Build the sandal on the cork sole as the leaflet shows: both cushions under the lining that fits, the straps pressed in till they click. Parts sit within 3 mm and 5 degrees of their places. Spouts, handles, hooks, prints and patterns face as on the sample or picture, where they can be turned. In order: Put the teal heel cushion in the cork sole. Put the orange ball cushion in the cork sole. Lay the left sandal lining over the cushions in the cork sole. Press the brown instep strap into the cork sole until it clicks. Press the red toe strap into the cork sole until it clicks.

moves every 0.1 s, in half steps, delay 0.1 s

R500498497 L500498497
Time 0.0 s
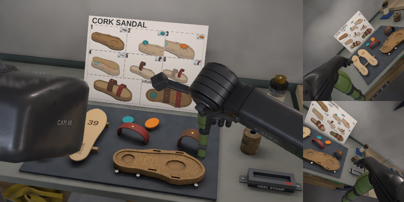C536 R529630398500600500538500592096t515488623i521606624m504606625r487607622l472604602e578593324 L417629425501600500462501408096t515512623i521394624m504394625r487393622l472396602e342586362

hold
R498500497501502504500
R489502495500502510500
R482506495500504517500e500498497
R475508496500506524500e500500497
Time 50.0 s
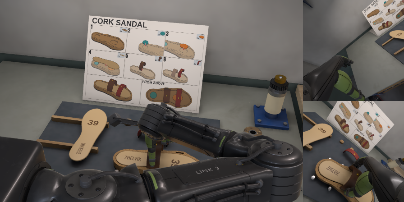C536 R501679437499600500517500599071t515505625i523591626m506591625r490542556l478541551e551615359 L354629448501600501484501401096t515512623i521394624m504394625r487393622l472396602e295585370

hold
R499502498t501531496i500485500m499485498r500501500
R499508498t502542492i499479499m499480497
R500510497t502542492m499479497
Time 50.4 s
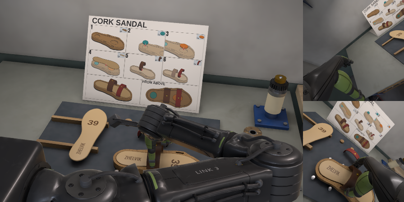C536 R501680437499600501517500599070t515505625i524591626m506591625r490542556l478541551e551615359 L354629448501600501484501401096t515512623i521394624m504394625r487393622l472396602e295585370

R500516497t503544491i499477499m500478497
R503522498r500501499
R503526498497500500500
R503530498
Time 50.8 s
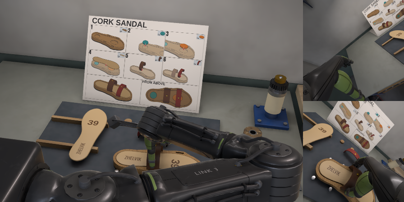C536 R501680437500600501517499599070t514505625i524590626m506591625r490543556l478541551e551616359 L353629448501600501484501401096t515512623i521394624m504394625r487393622l472396602e295585370

R503534498
hold
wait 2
R504526495
R504520495
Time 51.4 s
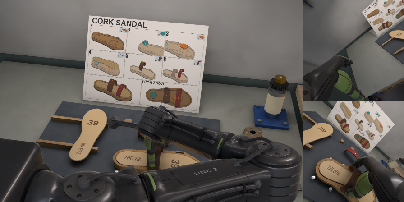C536 R501680437500600501517499599070t514505624i524590626m506590625r490543556l478541551e551616359 L353629448501600501484501401096t515512623i521394624m504394625r487393622l472396602e294585370

R502510496
R502500496
R502496496
R502492496
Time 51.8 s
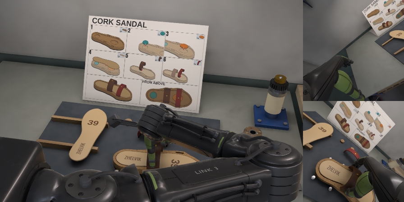C536 R501680437500600500517500599070t514505625i524590626m507590625r490543556l478541551e551615359 L354629448501600501484501401096t515512623i521394624m504394625r487393622l472396602e294585370

hold
hold
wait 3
R500498500t501523498i499489500m500489499
R499500498t499500500i500500501m500499500
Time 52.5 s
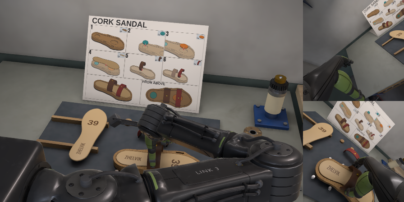C536 R501679437500600500517500599070t514505625i524590626m507590625r490543556l478541551e551615359 L354629448501600501484501401096t515512623i521394624m504394625r487393622l472396602e294585370

Rt500498500i500502500m500502500
R500498497t500496500i500504500m500504500
Rt501489500i500510500m500510500r500499502l500499502
Rt501486499i500512499m500513500r500498505l501497503
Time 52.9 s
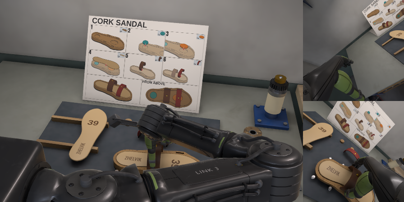C536 R501679437500600500517500599078t514501625i524594626m507594625r490543556l478541551e551615359 L354629448501600501484501401096t515512623i521394624m504394625r487393622l472396602e294585370

Rt501491499i500507499m500508500r500499504l500498505
R500496497t500495499i499504499m500506500r500497504
R500486497500498500500r500498504l500500502
R500470500500496500500l501500502
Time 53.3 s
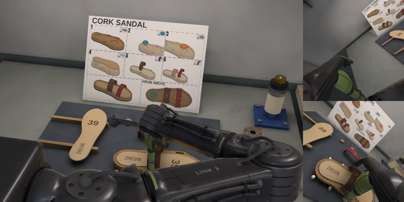C536 R501679437500600500517500599096t515489623i524604625m507605626r490540561l478539556e551615358 L354629448501600501484501401096t515512623i521394624m504394625r487393622l472396602e295585370

R500452507500492500500t500499500r500500502e503474498
R500444514500488500500r500500502l501500502
R499454520500484500500l500500502
R501472522501476502500
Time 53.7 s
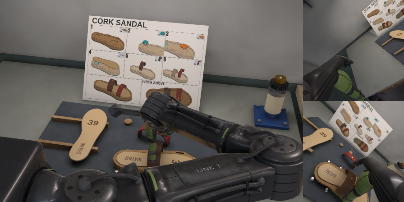C536 R501668440500600500508500600096t515487623i523604625m507607626r490540565l479539558e551610359 L354629448501600501484501401096t515512623i521394624m504394625r487393622l472396602e295585370

R501484519501470502500r500501501
R502490516500468500500
R499492516500466500500
R500494517500464500500
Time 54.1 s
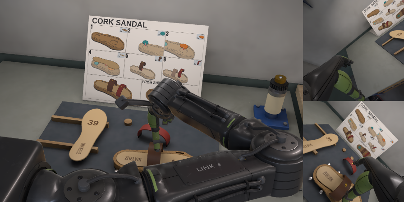C536 R501666445500600500484500599096t515488623i523604625m507607626r490540566l478539559e551609359 L354629448501600501484501401096t515512623i521394624m504394625r487393622l472396602e295585370

R501496522500464500500
R500496524501466502500
R500496524503466500500
R500498527502464499500
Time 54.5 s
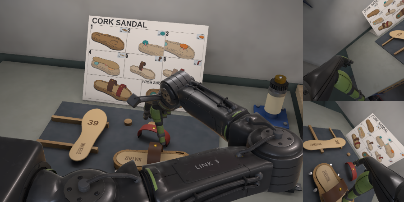C536 R501666450499600500458499591096t515488623i523604625m507607626r490540566l478539559e550610362 L354629448501600501484501401096t515512623i521394624m504394625r487393622l472396602e294585370

R500498527500464500500
R500498527500464500500
R500500524502466499500e484504533
R501500522503466500500e485502530
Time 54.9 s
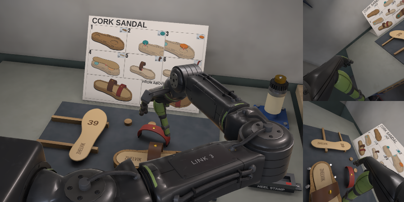C536 R501666457499600500436500577096t515488623i523604625m507607626r490540566l478539559e547611370 L354629448501600501484501401096t515512623i521394624m504394625r487393622l472396602e294585370

R500500517501464502500e481512533
R499502516500464500500e480514531
R500504514502466499500
R500510514500466500500
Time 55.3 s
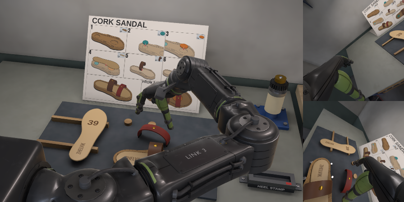C536 R501667460499600500420499560096t515488623i523604625m507607626r490540566l478539559e542614377 L354629448501600501484501401096t515512623i521394624m504394625r487393622l472396602e294586370

R499524520500472500500
R499542523500482500500
R499542516500488500500
R501532504502492499500
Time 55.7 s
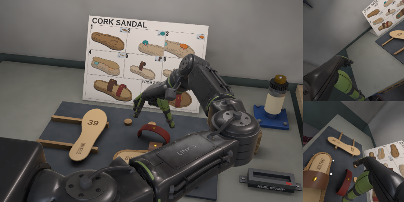C536 R500673465498600500410499544096t515488623i523604625m507607626r490540566l478539559e536619384 L354629448501600501484501401096t515512623i521394624m504394625r487393622l472396602e294586370

R500516497
hold
R500498497500500500500
R502498499
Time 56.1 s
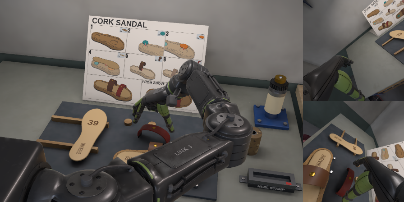C536 R500677465499600501409499542096t515488623i523604625m507607626r490540566l478539559e536620384 L354629448501600501484501401096t515512623i521394624m504394625r487393622l472396602e294586370

hold
hold
hold
R500506497
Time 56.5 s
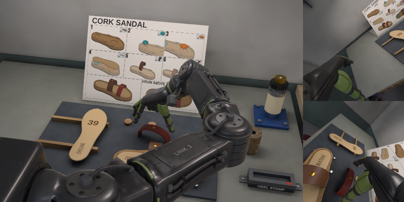C536 R500677466499600500409499542096t515488623i523604625m507607626r490540566l478539559e536620385 L354629448501600501484501401096t515512623i521394624m504394625r487393622l472396602e294586370

R503514498
R503522498
R502524499502502499500
R502526499
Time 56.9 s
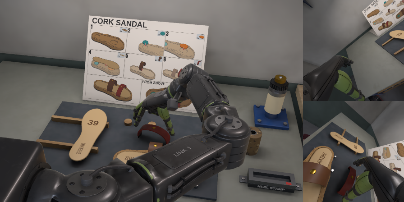C536 R501681466499600501409499542096t515488623i523604625m507607626r490540566l478539559e535622385 L354629448501600501484501401096t515512623i521394624m504394625r487393622l472396602e294586370

R502524499
R500520497
R499514498e495502503
hold
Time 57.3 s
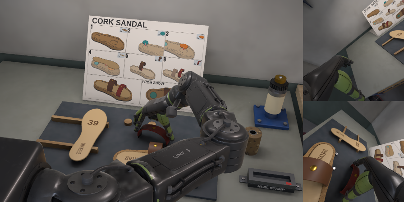C536 R501686466499600501409499542096t515488623i523604625m507607626r490540566l478539559e535624385 L354629448501600501484501401096t515512623i521394624m504394625r487393622l472396602e294586370

hold
R500500497
hold
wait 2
Rt500514502i500488501m499488500
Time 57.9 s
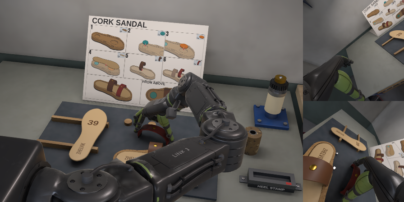C536 R501687466499600501409499543096t515488623i523604625m507607626r490540566l478539559e534624385 L354629448501600501484501401096t515512623i521394624m504394625r487393622l472396602e294586370

hold
Rt500507502i500495501m500489500
Rt501508504i500500501m500501500
Rt501516505i500495502m500497500r500500498l501501498
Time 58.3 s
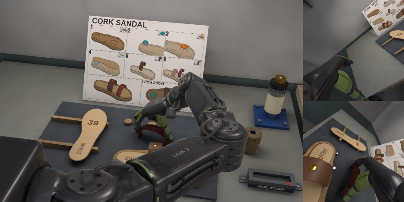C536 R501686466499600501409499542096t515490623i524601625m506601626r490540566l478539559e534624385 L354629448501600501484501401096t515512623i521394624m504394625r487393622l472396602e294586370

Rt501523504i500490502m500493500r500500497
Rt500522504i499487503m500489501r500500497l501500497
Rt500521503r500500497l500500498
Ri499487502r500500497l500500498
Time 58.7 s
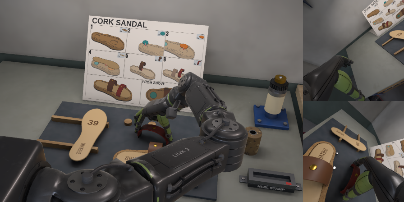C536 R501686466499600501409499542094t515492624i524601626m507601626r490540563l479539556e534624385 L354629448501600501484501401096t515512623i521394624m504394625r487393622l472396602e294586370

Rr500500497l500500498
Rr500500497l501501498
hold
R500496497i499489502r500501497l500501498
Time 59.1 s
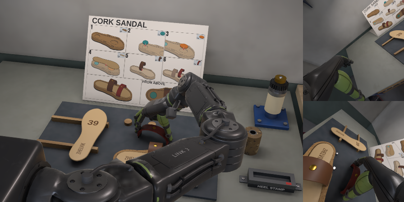C536 R501686466499600501409499542094t515492624i524601625m507601626r490540559l479540554e534624385 L354629448501600501484501401096t515512623i521394624m504394625r487393622l472396602e294586370

R500484497
R502470496500504500500
R508456487500508500500r499501499l500501498
R513452476500512500500
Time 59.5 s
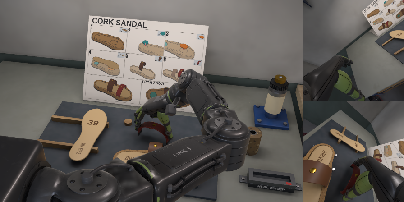C536 R501681465500600501411499545094t515492624i523601625m506601626r490541557l479541552e537621383 L354629449501600501484501401096t515512623i521394624m504394625r487393622l472396602e294586370

R513466476501522502500
R511484480500530500500i500488502r500501499
R509494479500534500500e526482464
R512494475500536500500e527480459
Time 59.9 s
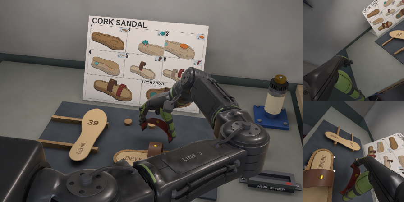C536 R504677460500600501422499562094t515492624i524601625m507601626r490542556l478542551e543617375 L354629448501600501484501401096t515512623i521394624m504394625r487393622l472396602e294586370

R515496470500536500500e526482457
R517496468501534502500
R517498466501534502500
R517496466500536500500
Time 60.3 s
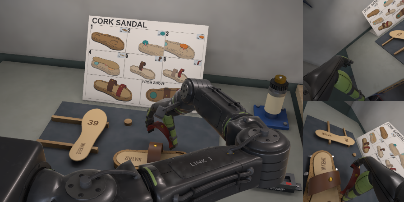C536 R507676454499600502441498581094t515492624i524601625m507601626r490542556l478542551e549614365 L354629448501600501484501401096t515512623i521394624m504394625r487393622l472396602e294586370

R517498466500536500500
R516498467498536501500
R516498467498536501500
R516496467500536500500
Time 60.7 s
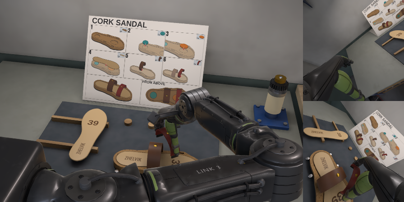C536 R511676446499600501465499594094t515492624i524601625m507601626r490542556l478542551e552612356 L354629448501600501484501401096t515512623i521394624m504394625r487393622l472396602e294586370

R516498464500536500500
R516498464500536500500
R517498466500536500500
R517496468500536500500
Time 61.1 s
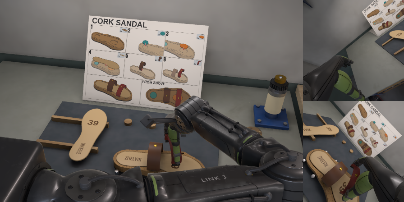C536 R515676438500600501495499600094t515492624i524601625m507601626r490542556l478542551e554612348 L354629448501600501484501401096t515512623i521394624m504394625r487393622l472396602e295585370

R514496471500536500500
R510500476500532500500t501520503i499487502r500501500
R509508481498522501500
R505514487498512501500
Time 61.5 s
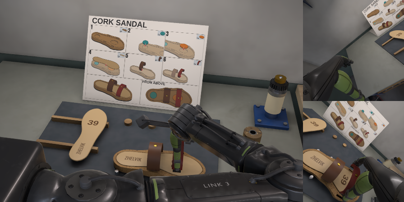C536 R518677434500600501515499599094t515492624i524600625m507601626r490543556l478542551e555613345 L354629448501600501484501401096t515512623i521394624m504394625r487393622l472396602e295585370

R503510490
hold
R500498500
hold
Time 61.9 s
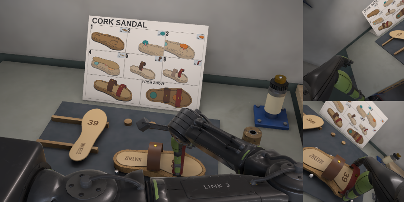C536 R518678433499600501516499599094t515492624i524600625m507601626r490543556l478542551e555613344 L354629448501600501484501401096t515512623i521394624m504394625r487393622l472396602e295585370

hold
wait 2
R497502500499502496500
R497506502500502493500e499494516
R497510502498500494500
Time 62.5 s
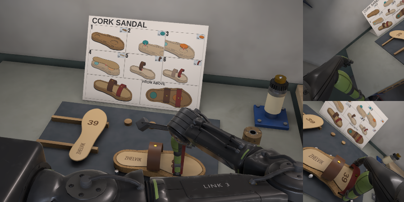C536 R518679433501600500517499599094t515492624i524600625m507601626r490543556l478542551e554613346 L354629448501600501484501401096t515512623i521394624m504394625r487393622l472396602e294585370

R500510500
R500512497
R500512497
R500512497500500500500
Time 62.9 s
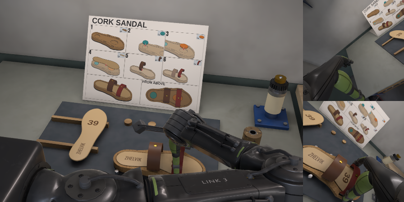C536 R518680434504600500517499599094t515491624i524600625m507600626r490543556l478542551e554613348 L353629448501600501484501401096t515512623i521394624m504394625r487393622l472396602e295585370

hold
hold
R502504496
R502498496
